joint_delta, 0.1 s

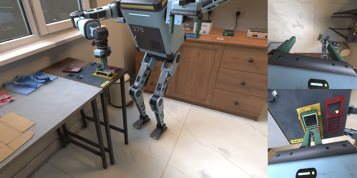R joints 111 26 -96 109 -99 83 -19, 438 -71 827, 0 0 -100, -97 -23 0, 13. L joints 32 117 13 117 122 -92 30, 366 416 1093, 0 0 -100, 0 -100 0, 110. Torso joints 386. Base. Camera 1106 766 1288, -64 -56 -52, -65 76 -3

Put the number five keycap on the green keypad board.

R490466498487491499527498 L500500500500501500500500 B500500500
